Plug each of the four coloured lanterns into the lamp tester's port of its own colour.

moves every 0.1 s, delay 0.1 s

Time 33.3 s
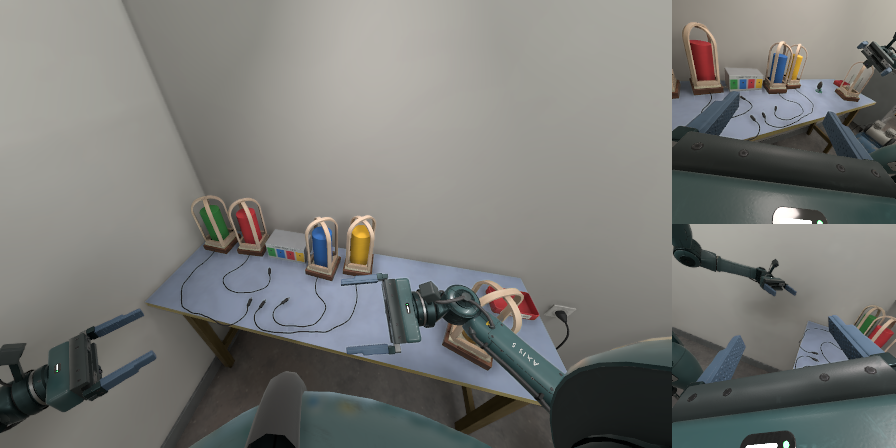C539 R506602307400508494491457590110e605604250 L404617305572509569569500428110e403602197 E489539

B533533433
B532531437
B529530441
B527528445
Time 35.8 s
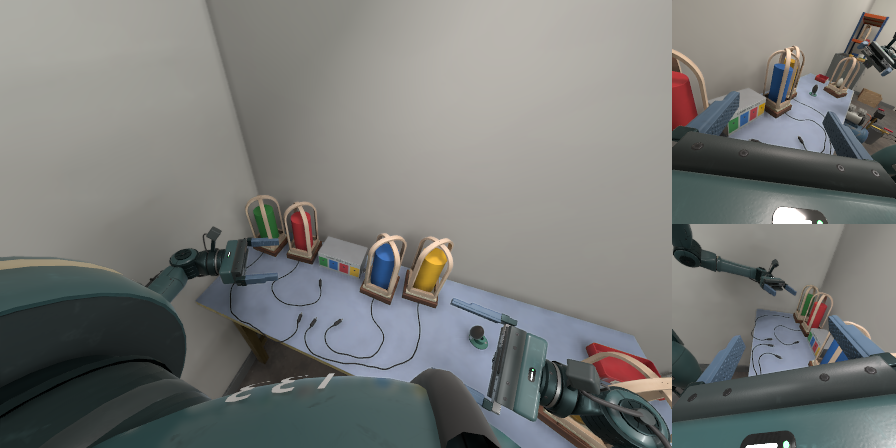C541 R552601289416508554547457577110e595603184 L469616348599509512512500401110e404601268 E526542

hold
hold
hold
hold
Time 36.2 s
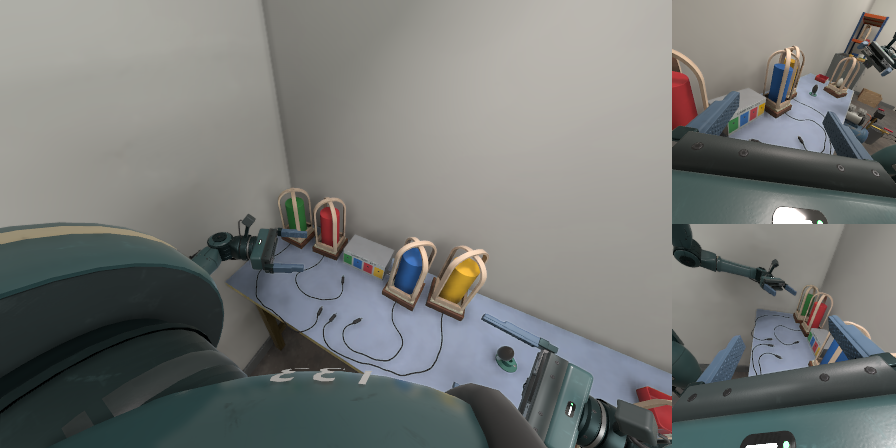C542 R557601284422508563554457572110e590603175 L481616351600509502502500400110e409601277 E531542

hold
L501496488511504500460
L502494478523508500460
L503497479533508502460
L504501486540507503460
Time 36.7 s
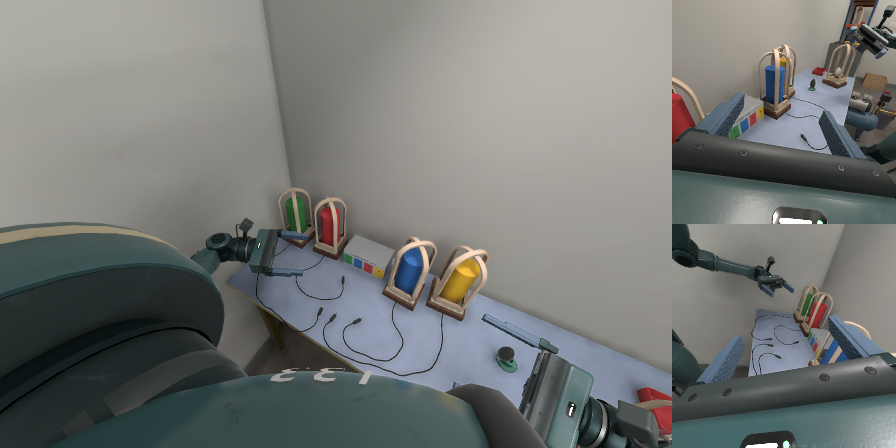C542 R557601284422508563554457572110e590603175 L481615345599510497495523403094e408601275 E531542

L504505493544505504460
L504508497544504505460
L504509499544505506466
L505510500544505507500
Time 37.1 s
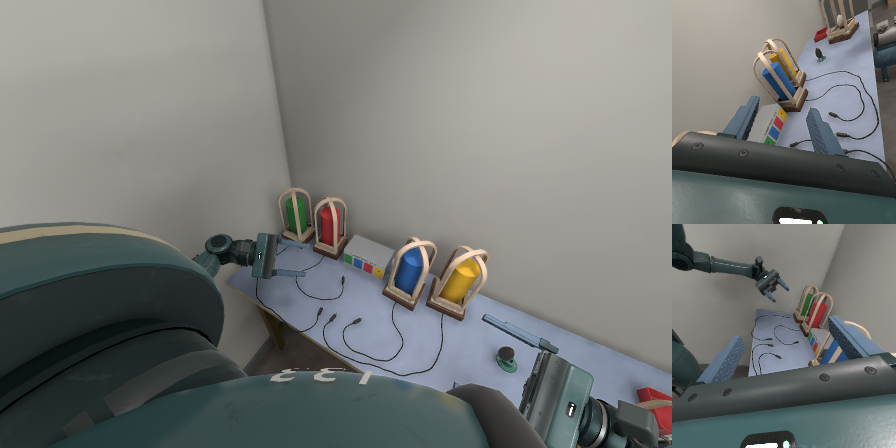C542 R557601284422508563554457572110e590603175 L483617343598519499485575436058e411604270 E531542

L506510501544506508500
L505511501544507509500
L505511502544508510500
L506512502543509511500
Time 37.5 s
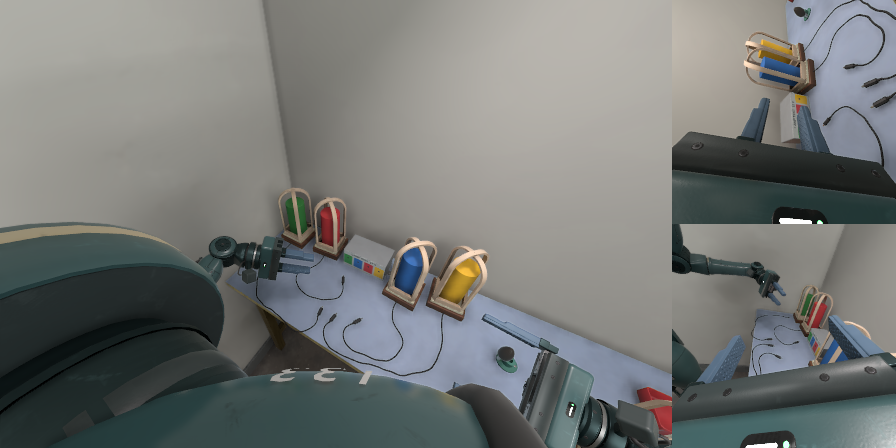C542 R557601284422508563554457572110e590603175 L485622343595530506471596497037e414607267 E531542

L506512503542511512500
L506513504542511513500
L507513504541512514500
L508513504540513515500
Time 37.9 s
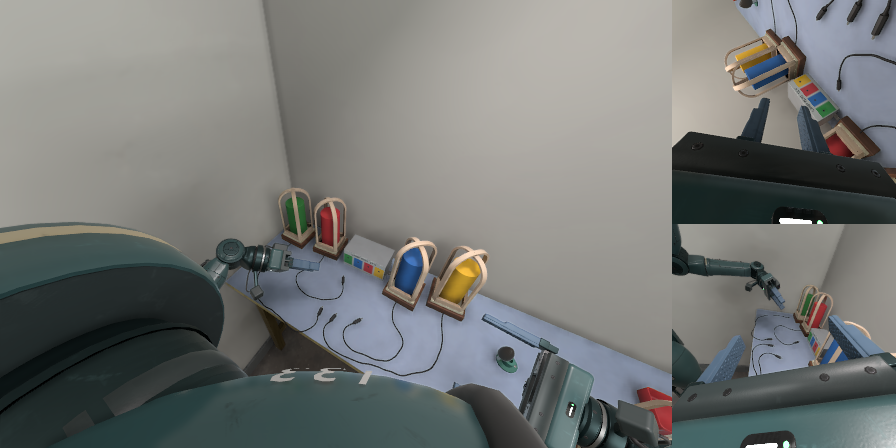C542 R557601284422508563554457572110e590603175 L488627344590541514459571557037e416608265 E531542

L508512505539515516500
L508513506539515517500
L508513507538516519500
L508513508537517520500
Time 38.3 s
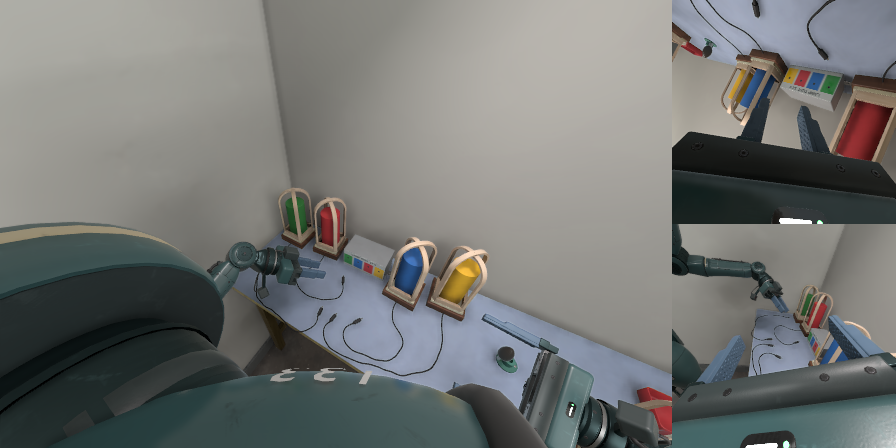C542 R557601284422508563554457572110e590603175 L492632347582552523464516592037e416608265 E531542

L507513510535518521500
L508513510534519522500
L508513510533520523500
L508513511532520524500
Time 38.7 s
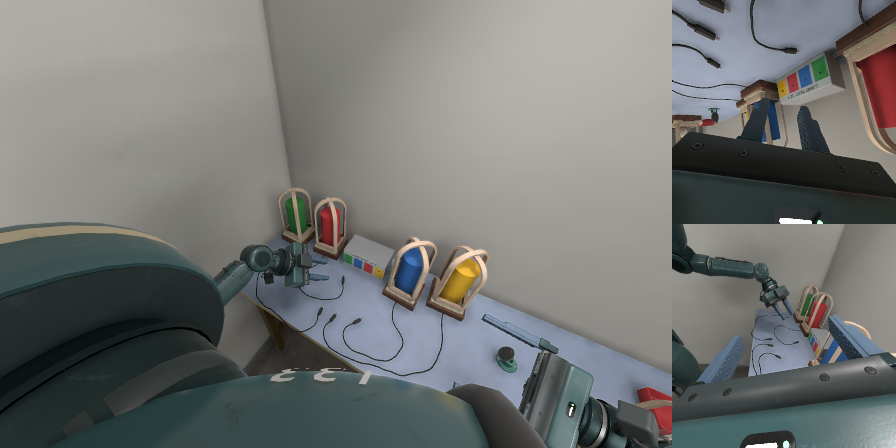C542 R557601284422508563554457572110e590603175 L495638351571563532495459591037e414606270 E531542

L507513512529521526500
L506513512527522528500e504498522
L505513512526523529500e506498522
L505513511524524529500e507497524
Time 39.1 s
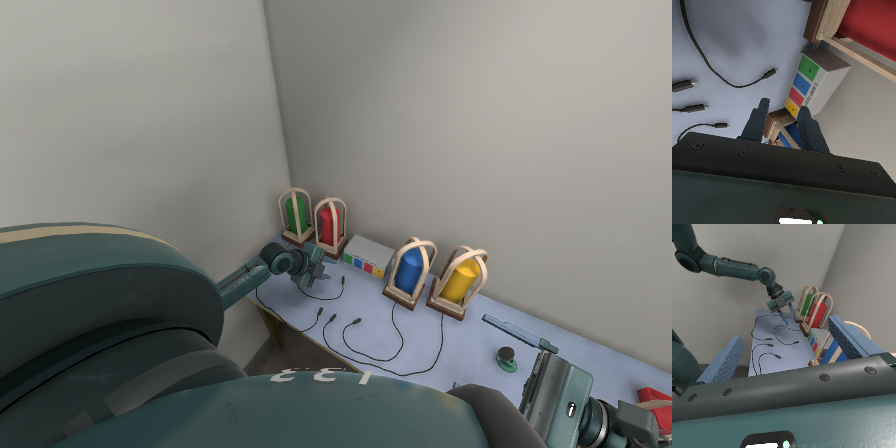C542 R557601284422508563554457572110e590603175 L498643356555573541543433561037e414604279 E531542

L504513510521524531500
L504513509518525532500
L503512508514526532500
L504513507511526533500
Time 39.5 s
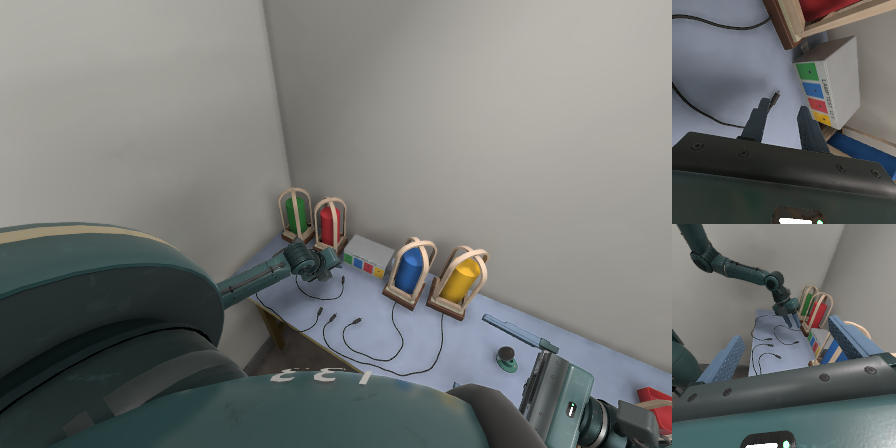C542 R557601284422508563554457572110e590603175 L500649360536581547586452517037e418602291 E531542

L509517504505521533500e533502526
L515521502500514531500
L517520501499506521500
L514518500500500509500
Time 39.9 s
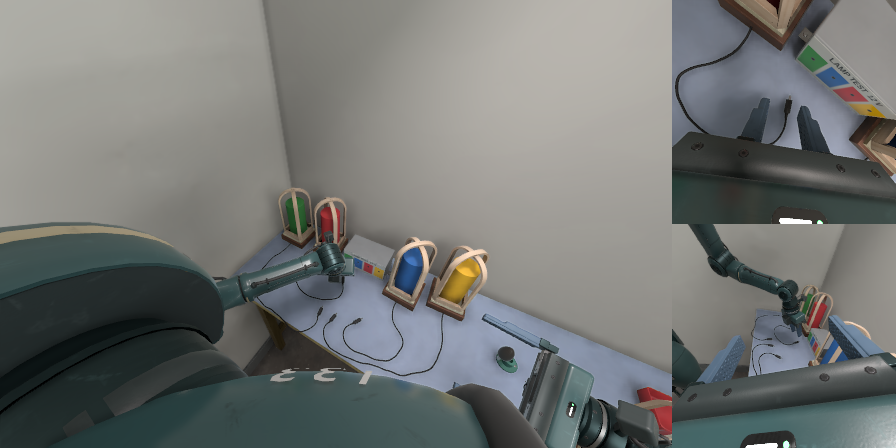C542 R557601284422508563554457572110e590603175 L505657362508589546599496490037e431603302 E531542

L507512499500498502500
hold
hold
hold
L500501500
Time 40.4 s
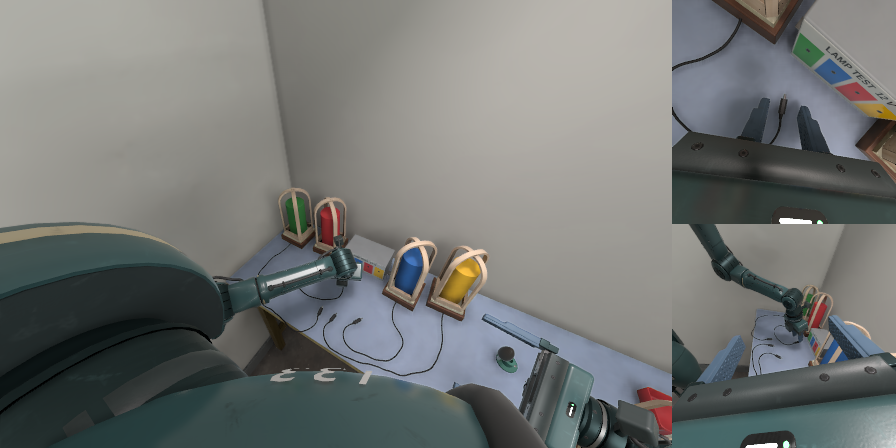C542 R557601284422508563554457572110e590603175 L508660362504589546600500491037e438604303 E531542

L500503500
L500505500
L500506500
L501506501500500500484
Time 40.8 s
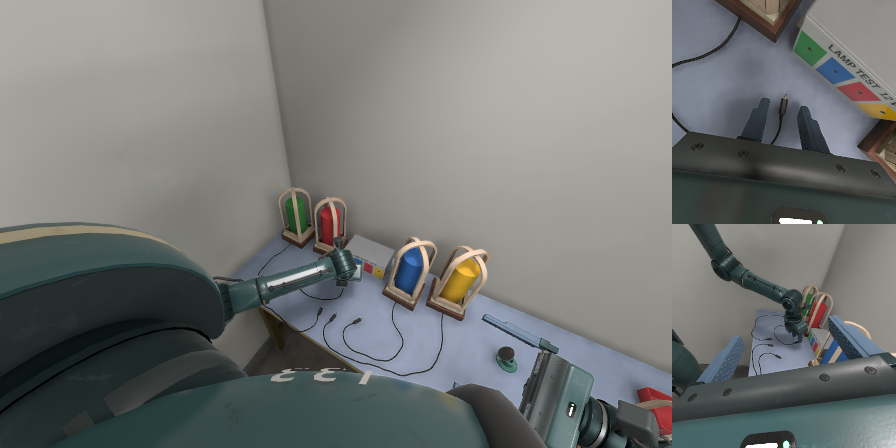C542 R557601284422508563554457572110e590603175 L508662362504589546600500491037e438605303 E531542

L501505500
L500505500501500499500
L500505500
L500505500
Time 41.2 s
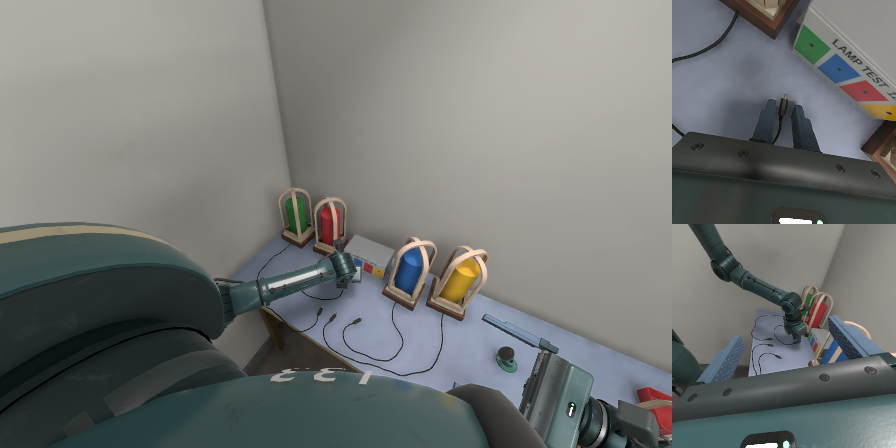C542 R557601284422508563554457572110e590603175 L508664362505589546600499491021e439605303 E531542

L501505500
L500506500
L500506500
L500505500
